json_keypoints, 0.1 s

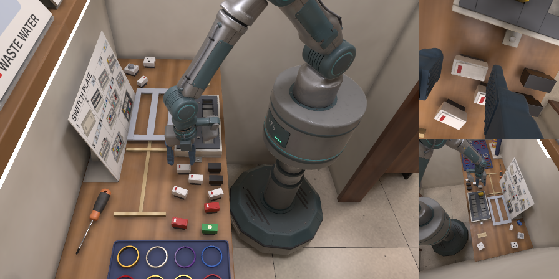R 542 52 914, -8 3 -100, -92 39 9, 52. Base. Camera 766 617 1731, -30 -57 -76, -91 42 4
{"arm": {"points": [552.5, 49.0, 1033.4, 575.1, 38.2, 910.7, 509.6, 66.3, 917.0]}, "base": [0.0, 0.0, 0.000]}

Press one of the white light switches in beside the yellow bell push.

{"arm": {"points": [553.0, 49.8, 1032.1, 576.2, 39.7, 909.4, 510.7, 67.7, 915.6]}, "base": [-0.1, -0.1, 0.000]}
